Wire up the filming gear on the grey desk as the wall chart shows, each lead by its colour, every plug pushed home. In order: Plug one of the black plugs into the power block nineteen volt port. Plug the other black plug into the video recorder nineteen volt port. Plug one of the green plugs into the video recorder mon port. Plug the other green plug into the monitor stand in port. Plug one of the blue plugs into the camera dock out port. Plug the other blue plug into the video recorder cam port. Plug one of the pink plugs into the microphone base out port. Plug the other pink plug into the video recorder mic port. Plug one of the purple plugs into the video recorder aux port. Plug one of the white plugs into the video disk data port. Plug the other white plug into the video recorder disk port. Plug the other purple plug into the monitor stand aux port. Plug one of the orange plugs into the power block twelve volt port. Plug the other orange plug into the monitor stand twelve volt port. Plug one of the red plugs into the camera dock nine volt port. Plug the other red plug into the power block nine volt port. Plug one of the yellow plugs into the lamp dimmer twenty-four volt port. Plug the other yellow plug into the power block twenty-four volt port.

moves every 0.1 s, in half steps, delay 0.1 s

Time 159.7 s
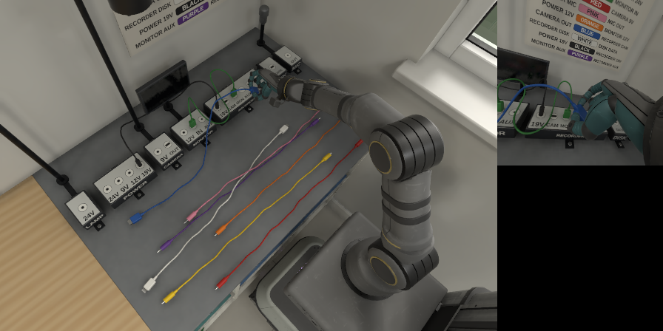C564 R508680399441580507473472592008t515524591i516552593m506538553e565606312

R466504473484528545500
R466504473484528545500
R464504471485530543500
R464504471485532543500
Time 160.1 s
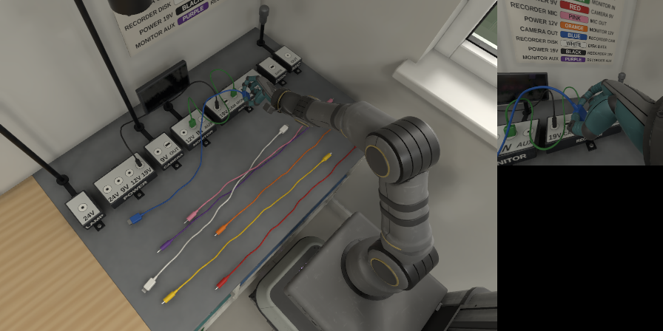C564 R503680395425565511492475596008t515524591i516552593m506538553e563606311

R462504469483532541500
R460504467483534539500
R457502466483534539500
R453504464483536537500
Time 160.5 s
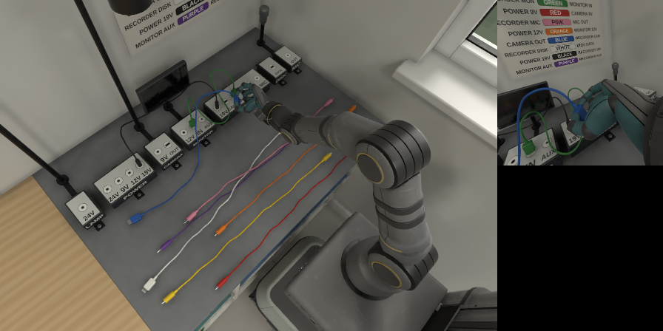C564 R497680391414548519513483598008t515524591i516552593m506538553e559607309

R447502460483540535500
R441502455483542533500
R436502451486544529500
R426502444488546525500
